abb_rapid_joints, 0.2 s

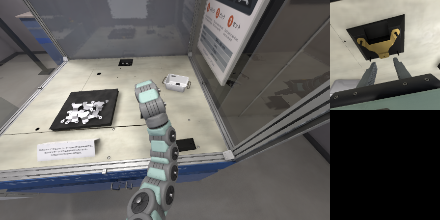R joints -30 18 28 21 40 -37 14, 807 56 21, 51 2 -86, -5 100 0, 48. Torso joints 145. Base. Camera 295 -6 566, 62 -5 -79, -8 -100 0
MoveAbsJ [-29.5,17.9,27.9,21.5,39.8,-37.3,14.2], vmax, fine, tool0;
g_MoveTo 47.9;
Set_torso [144.6];
Set_base [0.0,0.0,0.0];

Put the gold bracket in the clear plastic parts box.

MoveAbsJ [-29.0,18.1,27.9,21.9,40.3,-38.0,14.7], vmax, fine, tool0;
Set_base [0.0,0.3,0.0];
